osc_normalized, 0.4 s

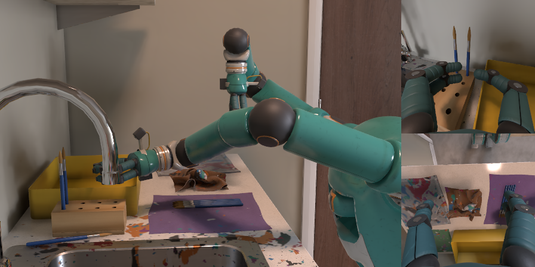R 387 -209 176, -1 0 -100, 0 100 0, 126, tips 0 -75 146, 12 74 147, -12 74 147. L 760 56 120, 95 29 -10, 29 -96 -1, 19, tips 0 18 130, 12 -18 131, -12 -17 131. Base. Camera 637 1159 412, -11 -98 -18, -99 11 -1

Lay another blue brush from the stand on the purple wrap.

[0.000, 0.000, 0.000, 0.000, 0.000, 0.000, -1.00, 0.000, 0.000, 0.000, 0.000, 0.000, 0.000, 0.000, 0.000, 0.000, 0.226, 0.063, 0.006, 0.006, -0.111, 0.024, 0.70, 0.000, 0.000, 0.000, 0.000, 0.000, 0.000, 0.000, 0.000, 0.000, 0.000, 0.000, 0.000]
